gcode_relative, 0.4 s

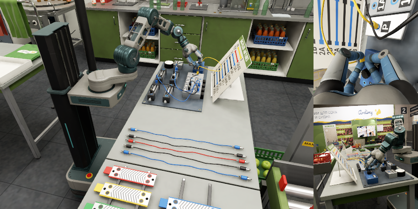R 624 355 926, 63 -24 -74, -49 61 -62, 10, tips 0 -20 156, 9 0 151, 0 9 151, -18 0 156. Base. Camera 571 -1043 1584, -14 80 -59, 99 17 -1

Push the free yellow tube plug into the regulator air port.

G91 G1 X-1.5 Y-0.1 Z-1.9 A0.0 B0.0 C0.0 S0.0
